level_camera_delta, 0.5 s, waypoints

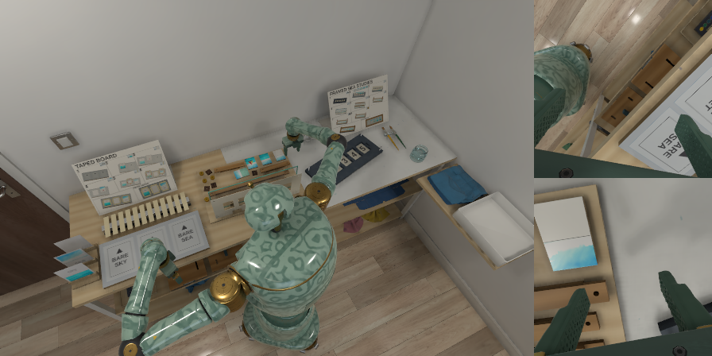R 130 1303 1109, 1 100 -1, 91 0 41, 70. L -400 1166 375, -1 100 0, -76 -1 65, 110. Base. Camera 1382, -1 82 58, 100 1 0

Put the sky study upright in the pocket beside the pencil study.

R422508546501509501500 L499501500500500500500 B500500500
